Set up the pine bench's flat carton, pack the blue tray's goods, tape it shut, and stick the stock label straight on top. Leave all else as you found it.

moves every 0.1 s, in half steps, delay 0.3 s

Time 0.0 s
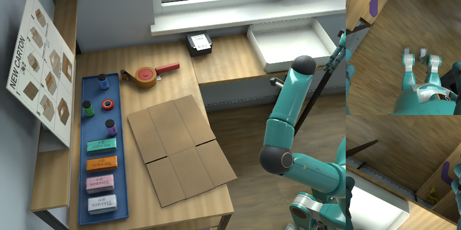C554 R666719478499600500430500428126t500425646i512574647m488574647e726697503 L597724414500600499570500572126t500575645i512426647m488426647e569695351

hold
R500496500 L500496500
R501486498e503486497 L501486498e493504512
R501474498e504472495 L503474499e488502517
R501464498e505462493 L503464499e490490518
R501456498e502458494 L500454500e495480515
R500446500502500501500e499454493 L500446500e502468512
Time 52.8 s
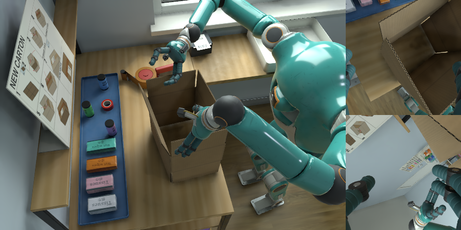C554 R484686434456498410559574469075t500453645i512545647m488546647e548691551 L508685373466587535529475592126t500576645i512426646m488427647e588665320

R505502528507474479500 L516496522504480491500
R509506526516478479500 L514498519502482490500
R512508523522480479500 L513502516502484490500
R513510521527484479500 L511504516504486491500
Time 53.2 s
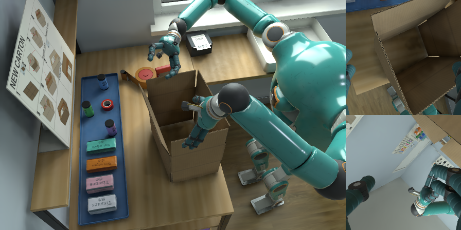C554 R484686440477497403573566481075t500453645i512545647m488546647e549685551 L511683379466588533514470594126t500576645i512426646m488427647e588661321

R512510518528488480500 L511506514504488491500
R513510516528488480500 L510506511502488490500
R513510516528488480500 L511506509502488490500
R513510516528488480500 L510506511504486491500
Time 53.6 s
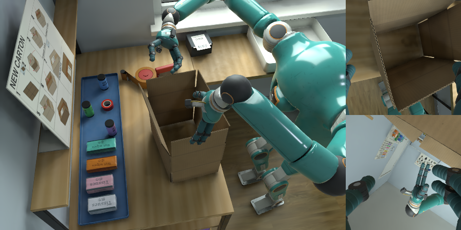C554 R487688444490514401583556500075t500453645i512545647m488546647e549681550 L514683382468590531502468595126t500576645i512426646m488427647e588660322

R514510517528488480500 L510506511503486493500
R514512517530488480500 L510506511501488492500
R513512516530488480500 L512506512502488490500
R513510516528488480500 L510506511504488491500
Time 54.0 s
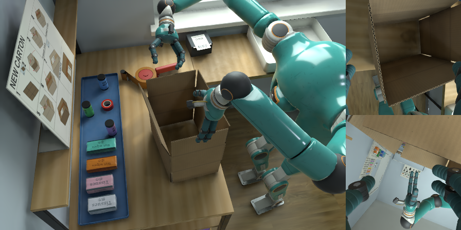C554 R489691448502535406590541518075t500453645i512545647m488546647e548678548 L516685384471591530490466594126t500576645i512426646m488427647e587659323

R513510516528488480500 L510506511504488491500
R513512516528488480500 L510506511502488490500
R511510514528488482500 L510506511501488492500
R508506508517492490500 L506504507502492496500
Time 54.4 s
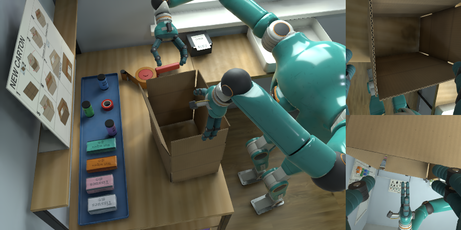C554 R493694452517553417592521532075t500453645i512545647m488546647e543677543 L519686387475592529479466592126t500576645i512426646m488427647e587659324

R504502502506496496500 L502500501
hold
hold
R497542492500502500500 L492544508
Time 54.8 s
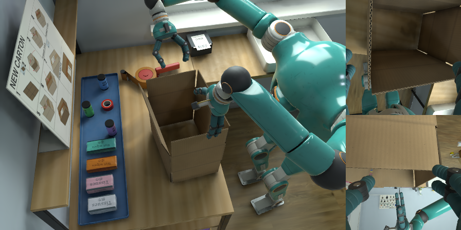C554 R495696456530564430591503542075t500453645i512545647m488546647e538675537 L521687389477593528470466589126t500576645i512426646m488427647e586658325

R495578481501504498500e500518504 L484584521501502498500e484526497
R509566449503508497500e492510494 L476574551
R524532419508510497500e486498481 L470538579
R531534413513510499500e482494472 L472536590496500500500
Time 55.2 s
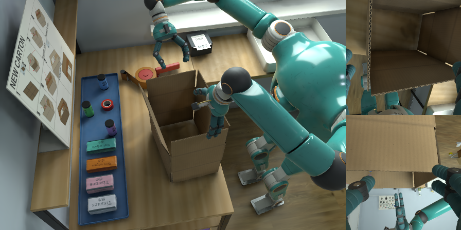C554 R495702454531564430591502541075t500453645i512545647m488546647e538678537 L520694390477593528470466589126t500576645i512426646m488427646e585661324

R530552421516508498500e478496466 L471554586490500498500
R519560445513504495500 L476572570481500494500i500502501m500506503
R509560469508502491500 L480582550474500491500i500503502m500507504
R503548488504502491500 L487578534467500490500m500508504
